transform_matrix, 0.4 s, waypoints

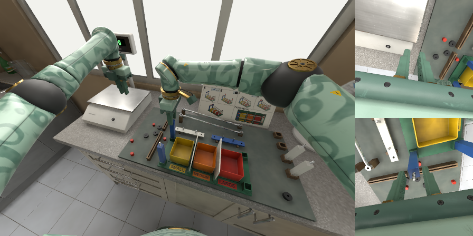R 491 43 174, 0 0 -100, -97 26 0, 32. L 626 287 223, 1 0 -100, -26 -97 0, 16. Base. Camera 128 4 533, 72 3 -70, 4 -100 0
right matrix: -0.260 -0.966 0.004 0.491 -0.966 0.260 0.002 0.043 -0.003 -0.004 -1.000 0.174; gripper: 0.032
left matrix: 0.966 -0.258 0.009 0.626 -0.258 -0.966 -0.003 0.287 0.010 0.001 -1.000 0.223; gripper: 0.016
base: 0.000 0.000 0.000

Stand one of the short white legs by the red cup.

right matrix: -0.260 -0.965 0.003 0.491 -0.965 0.260 0.001 0.043 -0.001 -0.002 -1.000 0.223
left matrix: 0.966 -0.258 0.009 0.625 -0.258 -0.966 -0.003 0.287 0.010 0.001 -1.000 0.223
